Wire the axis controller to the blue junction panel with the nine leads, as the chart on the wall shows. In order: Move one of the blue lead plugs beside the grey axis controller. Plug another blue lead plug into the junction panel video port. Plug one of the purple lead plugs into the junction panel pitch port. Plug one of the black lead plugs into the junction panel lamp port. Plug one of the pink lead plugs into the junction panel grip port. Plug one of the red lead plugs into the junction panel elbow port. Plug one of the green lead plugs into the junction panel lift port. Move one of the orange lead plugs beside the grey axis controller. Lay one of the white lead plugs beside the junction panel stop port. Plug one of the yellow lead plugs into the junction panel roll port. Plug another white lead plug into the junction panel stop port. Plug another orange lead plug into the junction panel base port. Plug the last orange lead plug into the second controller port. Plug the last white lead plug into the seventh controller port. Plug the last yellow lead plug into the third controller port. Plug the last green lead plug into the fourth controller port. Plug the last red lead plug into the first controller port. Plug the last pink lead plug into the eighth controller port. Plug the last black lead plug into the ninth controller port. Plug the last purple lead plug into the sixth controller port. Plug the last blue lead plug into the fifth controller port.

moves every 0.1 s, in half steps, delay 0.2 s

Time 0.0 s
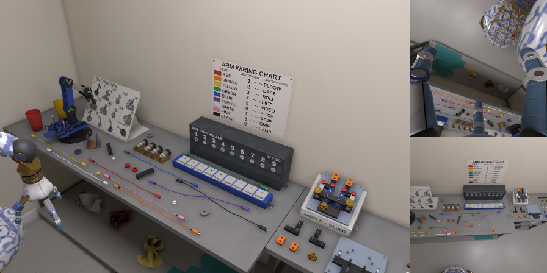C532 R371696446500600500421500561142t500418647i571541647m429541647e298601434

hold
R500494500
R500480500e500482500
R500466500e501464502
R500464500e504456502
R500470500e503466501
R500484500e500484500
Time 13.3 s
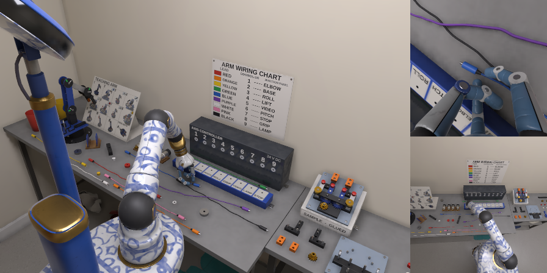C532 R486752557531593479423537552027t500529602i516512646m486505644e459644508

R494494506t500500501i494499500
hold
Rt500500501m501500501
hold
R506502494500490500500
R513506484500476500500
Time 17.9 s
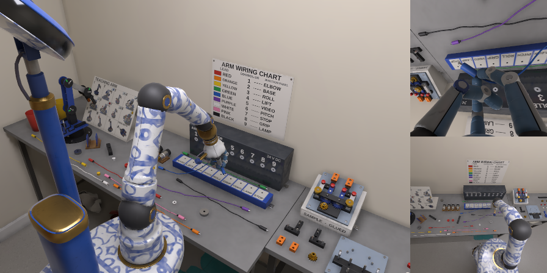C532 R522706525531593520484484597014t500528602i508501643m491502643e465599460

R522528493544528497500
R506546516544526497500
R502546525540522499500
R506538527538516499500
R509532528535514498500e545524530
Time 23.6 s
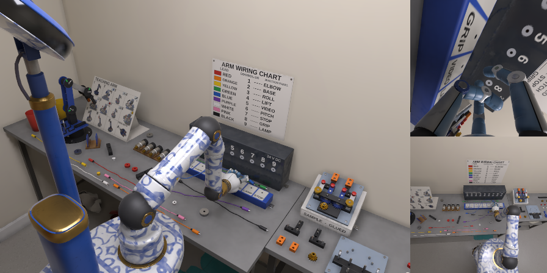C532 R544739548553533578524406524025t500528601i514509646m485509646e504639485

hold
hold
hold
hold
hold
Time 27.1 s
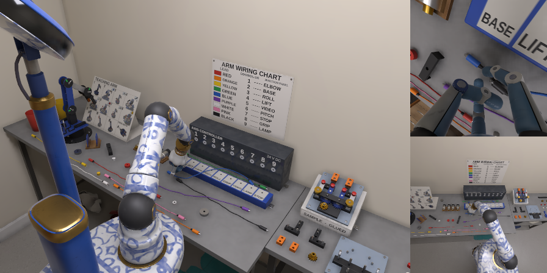C532 R463749572471593523573537443024t500528602i514508647m487508646e462634502

R502498499
hold
hold
hold
R492516510500504500500
R488530518500508500500
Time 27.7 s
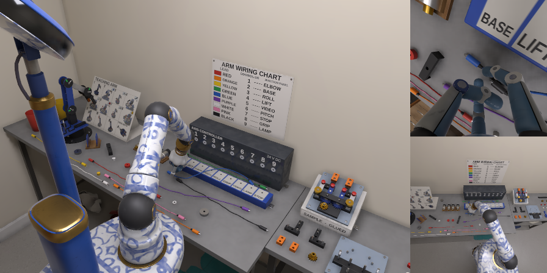C532 R463748572471593523573537443024t500528602i514508647m487508646e462634502

R490534517
R494530509
R498518501
Ri501502502m499502502
Ri502505503m498504503
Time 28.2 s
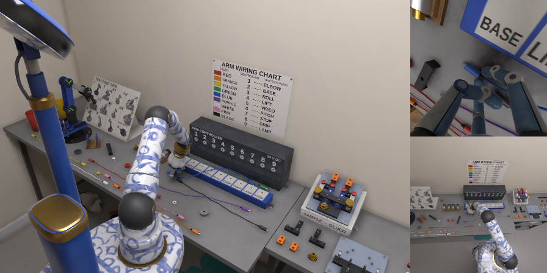C532 R461755575472593524571537440021t500528602i512506645m487506645e461640506

Ri503508504m497507504
Rt500500499i491499500m509499500
Ri481491488m519491488
R497512499
Ri487496491m514496491
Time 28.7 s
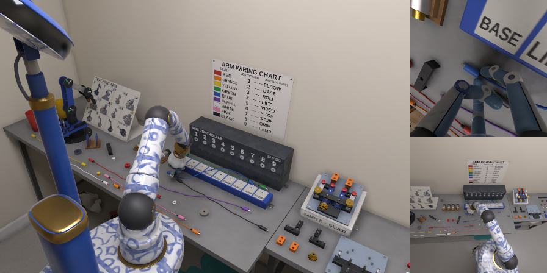C532 R461755575472593524571537440017t500528602i510504646m490504646e461640505

Rt500500501i487501494m513501494
Ri487502494
Rm512501494
hold
hold
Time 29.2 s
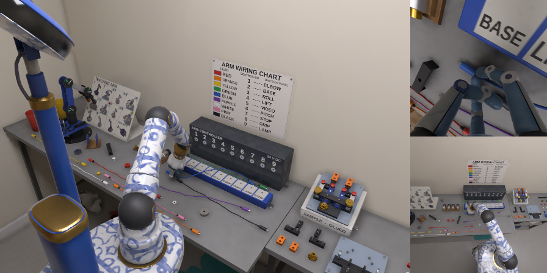C532 R461756575471593524571537441014t500528602i509500643m492500643e461640506

hold
hold
R500482500
R500464500
R500458500
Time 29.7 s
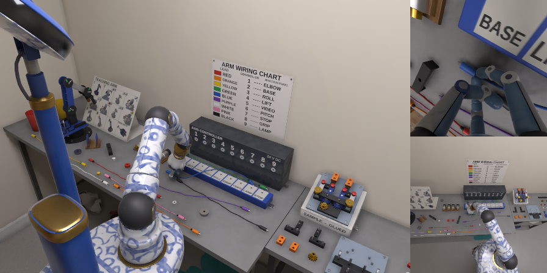C532 R461754575471593524571537440014t500528602i508501643m491501643e461639505

R500462500
R500476500
hold
hold
hold
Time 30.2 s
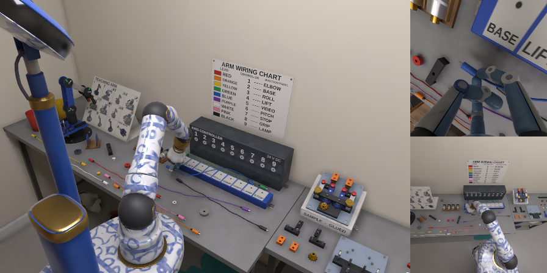C532 R461747575472593524571537440014t500528602i508501643m491501643e460634503

R504484499
R508462502
R516430502
R521400503
R524384500
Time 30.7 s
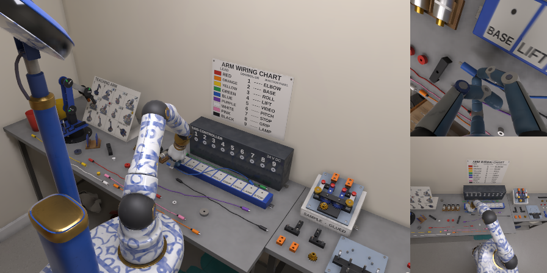C532 R462741575472593524571537441014t500528602i508501643m491501643e460632502

R524380500
R526380502500500500500
R526380502503502501500
R527378501504502499500
R527380501508504497500
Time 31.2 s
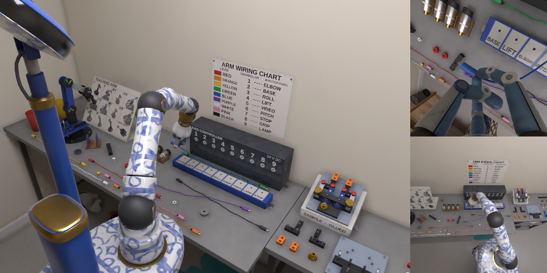C532 R469709576472593525571538441014t500528602i508501643m491501643e459619492

R538392499511506495500
R551406497514506496500
R567422496514506496500
R579436492514506496500
R585444491514508496500
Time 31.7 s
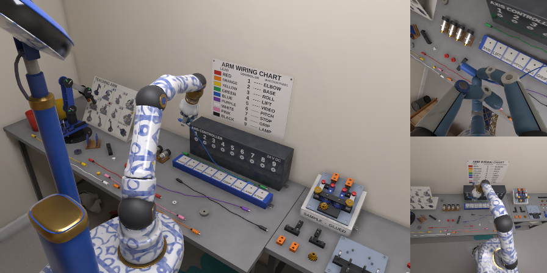C532 R483677575477590537570542441014t500528602i508501643m491501643e462609480

R588444491515508497500
R587446492513506498500
R585448491512506497500
R583452490512506497500
R579454488513506498500
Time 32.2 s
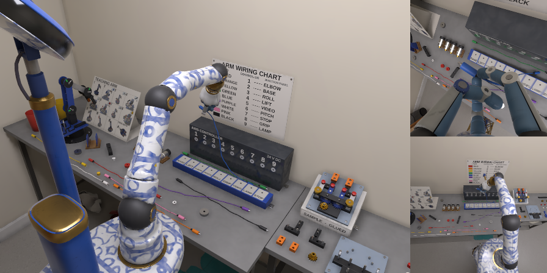C532 R507661573483585550567547443014t500528602i508501643m491501643e470608476

R576460487512506499500
R572464488511506498500
R554472490512506499500
R534482494510504501500
R515490497
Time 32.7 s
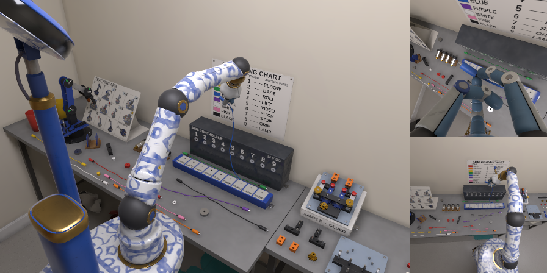C532 R527651570487579559565552444014t500528602i508501643m491501643e479610475

R504498499502502499500
hold
hold
R500498500
hold
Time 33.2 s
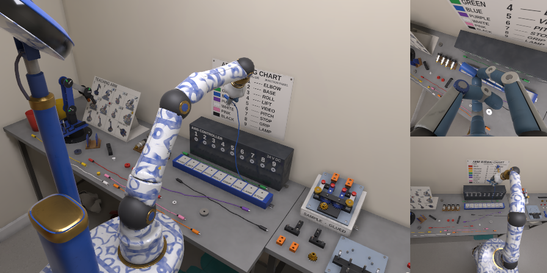C532 R529649570488578561564553445014t500528602i508501643m491501643e480610474

R500484500503502501500
R500464500507504500500e492496496
R501436497510504501500e497496495
R502414496508504502500e507500496
R503410491507504503500
R502420482507504503500
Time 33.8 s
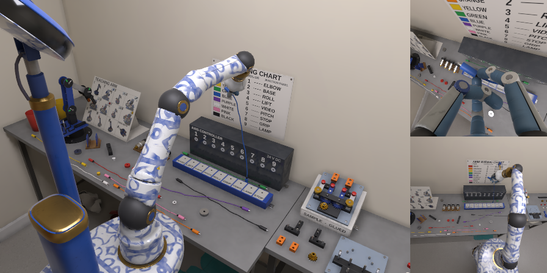C532 R529636570489574566562557446014t500528602i508501643m491501643e480610473

R502444470507504503500
R502472460507504503500
R503490450507502503500
R503498440505502504500
R503500426503504505500
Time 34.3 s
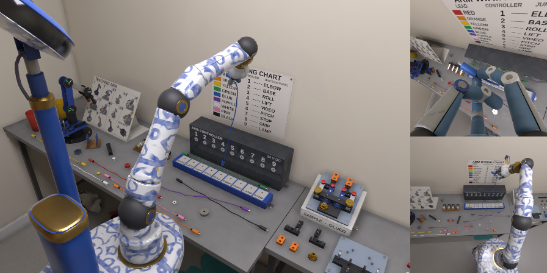C532 R530623561490570571559562448014t500528602i508501643m491501643e478604466

R504498416503504505500
R506498405502502503500
R506498395501502504500
R505498386499502506500
R504498377499500506500
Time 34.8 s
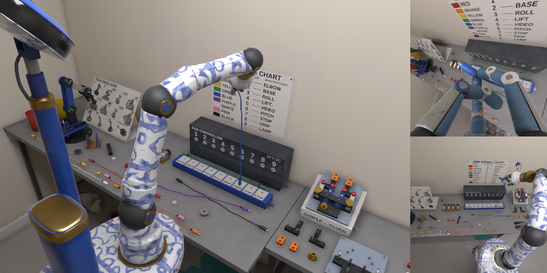C532 R531623537490566574554566449014t500528602i508501643m491501643e469596448

R506500376499500506500
R505500378498500508500
R503498387497500509500
R505498396496500508500
R505500407496500508500
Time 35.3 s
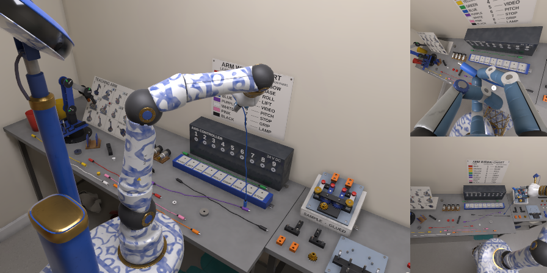C532 R532623503487565575550570448014t500528602i508501643m491501643e463593434

R506498419496500508500
R505498432496500508500
R506500441496500508500
R506500452494498509500
R504500463493498512500
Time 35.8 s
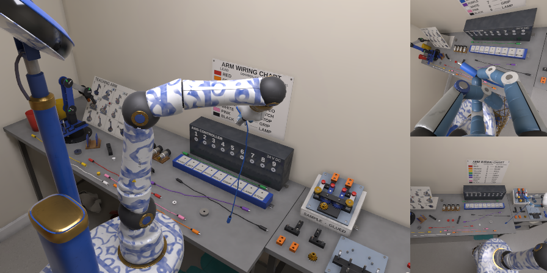C532 R533623482484566574544572446014t500528602i508501643m491501643e463593432

R503506476494500509500
R503510483494500509500
R502508492
R502504499
R498500501498500501500
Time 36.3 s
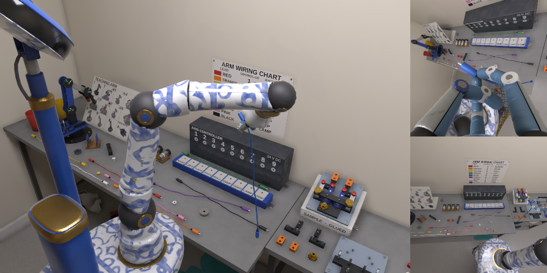C532 R534624475478567570539572443014t500528602i508501643m491501643e468594434

hold
hold
hold
hold
hold
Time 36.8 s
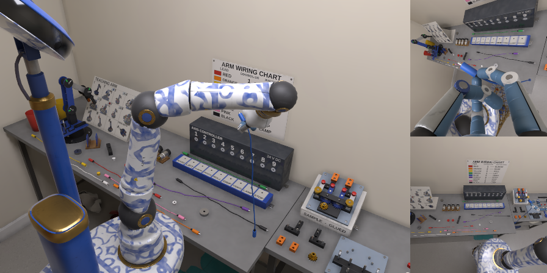C532 R534624475478568570538572442014t500528602i508501643m491501643e468594434

hold
hold
hold
R502526499498500504500
R502554499496500508500
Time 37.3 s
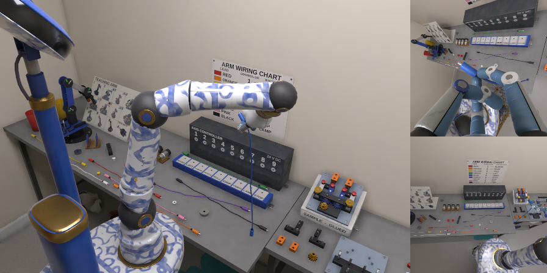C532 R534624475478568570538572442014t500528602i508501643m491501643e468594434

R501566502494498509500
R501568502491498508500
R501568502491500508500
R503562501493500507500
R502544499494500506500
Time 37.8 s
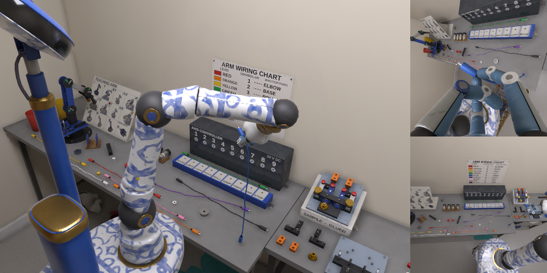C532 R534640475472569566534572439014t500528602i508501643m491501643e470594436

R500524500495500503500
hold
R500502500
hold
hold
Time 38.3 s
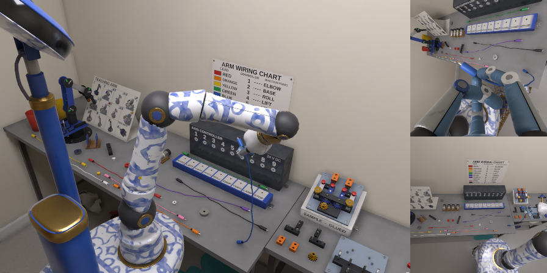C532 R534649475469571564531571436014t500528602i508501643m491501643e473595438

R500498500
R499502503
R503524522
R506548544499496498500
R507564560494488487500
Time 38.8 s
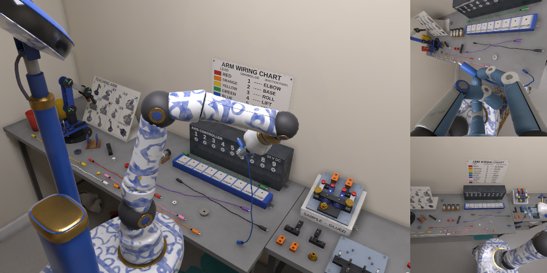C532 R535651477469571564531571436014t500528602i508501643m491501643e474595439

R507570568489478473500
R505572569488466460500
R506572570486458451500
R506572570488454446500e484502530
R505574569490452442500
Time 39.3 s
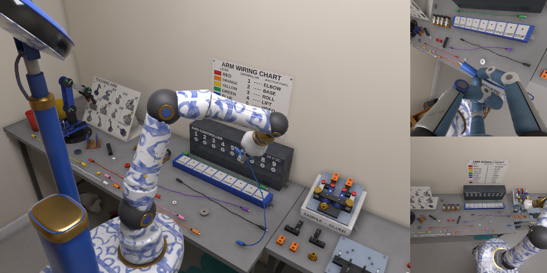C532 R536669493474582551559556441014t500528602i508501643m491501643e476597445

R505574569492452438500
R505574569495454436500
R503570568495456436500
R502568564497458435500
R502562557498462439500
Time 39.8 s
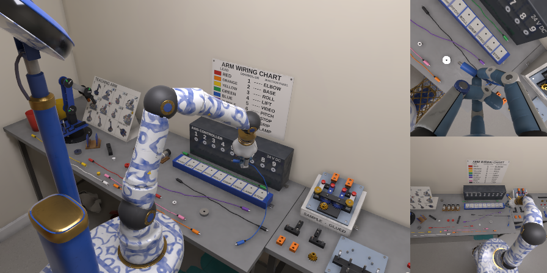C532 R539692514507592539598501479014t500528602i508501643m491501643e471598454

R502552547498470443500
R502546542500474450500
R500540536499478455500
R502534528499484460500
R501530523500486464500
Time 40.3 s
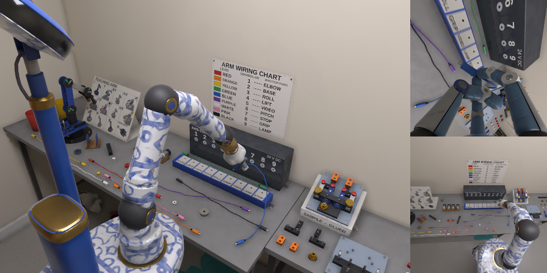C532 R540706528540581543588453507014t500528602i508501643m491501643e473600459

R501528523501486466500
R501528526501488466500
R499528527500488464500
R502528528499488462500
R502532528500488461500e526546557
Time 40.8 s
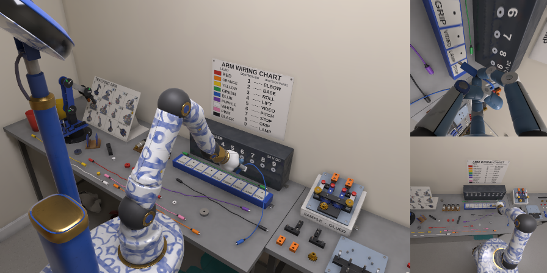C532 R541714535558565549566427517014t500528602i508501643m491501643e481606466

R502538532501490458500e527558569
R502554542501492458500e525582587
R505568550500492461500
R508566540500494476500
R507554524
